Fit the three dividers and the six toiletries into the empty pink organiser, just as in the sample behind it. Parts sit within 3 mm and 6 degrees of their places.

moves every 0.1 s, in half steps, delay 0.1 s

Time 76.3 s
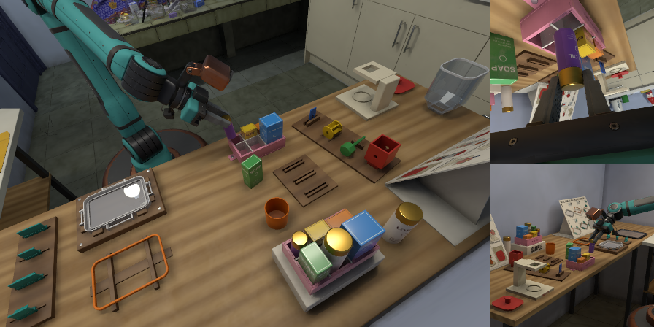C549 R476612388574567510490496599027

R507514507
hold
hold
hold
R499504501
R499510501
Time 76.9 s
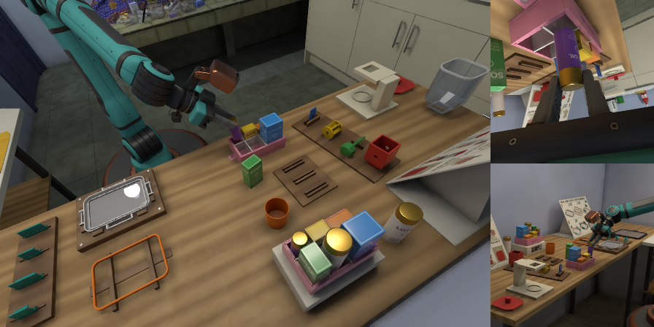C549 R479615390574566512488496599027

R499512501
R499510501
R497506500
R494504500
R493502499
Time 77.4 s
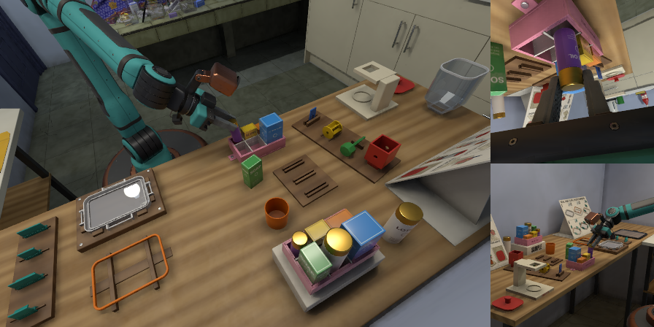C549 R479617390574566512488496599027

hold
R499502501497500506500
R504506504494500514500
R510514507492500520500
R513520507490500518500
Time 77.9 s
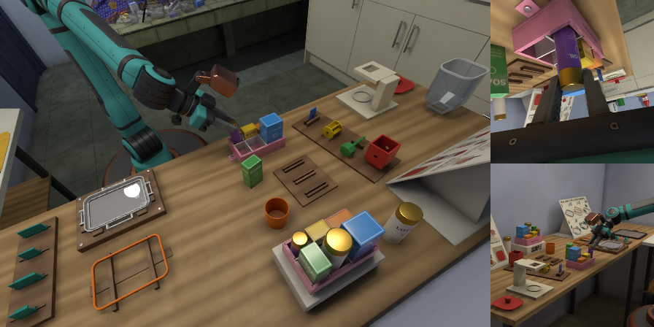C549 R478618389572568511488496599027

R510528507493500513500
R504532504496500507500
R500532503
R499526501
R499516501
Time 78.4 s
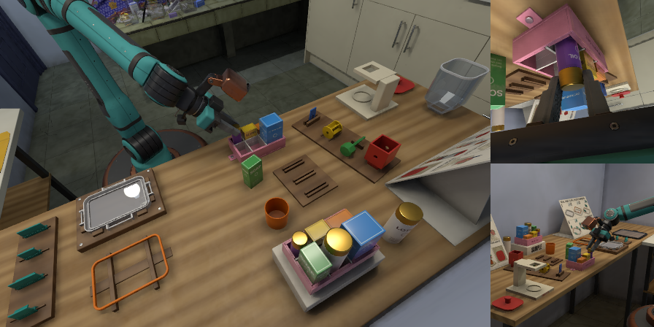C549 R480624390566575508488499599027

hold
hold
hold
hold
hold
R499500501500500500514
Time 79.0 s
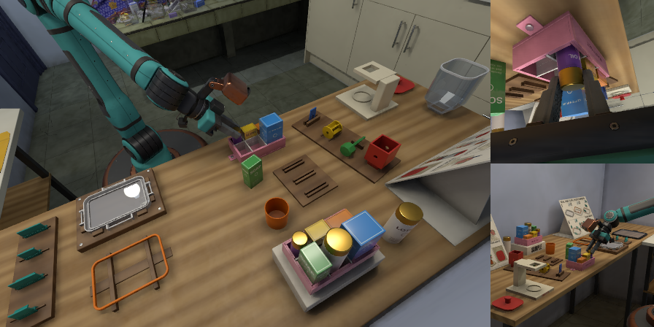C549 R480626390566575508488500599027

R499500501500500500513
R499498501
hold
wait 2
R496480501
R493460501
